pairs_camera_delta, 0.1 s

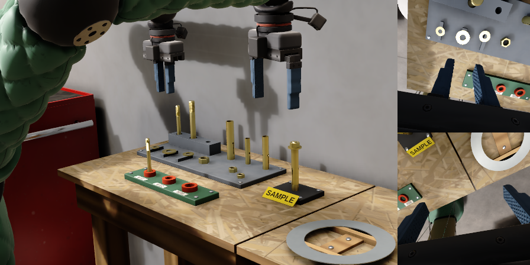R 141 -66 1223, 4 97 26, 44 21 -87, 110. L -86 -115 1708, 4 97 25, 67 16 -72, 28. Camera 506, -5 -97 -26

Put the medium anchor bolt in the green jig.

R: position x=+0 y=+0 z=+0 | L: position x=+12 y=-6 z=+54 rotation rx=+0.6 ry=+0.6 rz=+0.0
